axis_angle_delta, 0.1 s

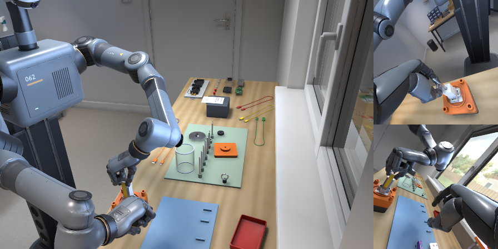R 694 -183 177, 4 49 -87, 8 86 50, 18, tips 17 23 123, 26 70 125, 6 44 75, -13 40 67. L 524 -80 157, -4 1 -100, 78 62 -3, 1, tips 17 -34 124, 25 -58 125, 6 -45 64, -14 -43 57. Base. Camera 1133 -595 797, -50 71 -49, 83 56 -3

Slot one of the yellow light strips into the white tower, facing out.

right position: 0.0 0.0 0.0; gripper: 1.8; thumb: 0.0 0.0 0.0; index: 0.0 0.0 0.0; middle: 0.0 0.0 0.1; ring: 0.0 0.0 0.0
left position: 0.0 0.0 -0.5; rotation: -0.26 -0.77 0.58 0.1; gripper: 0.0; thumb: 0.3 -1.2 -0.3; index: -0.1 1.2 -0.5; middle: 0.0 0.0 0.0; ring: 0.0 0.0 0.0
base: 0.0 0.0 0.0
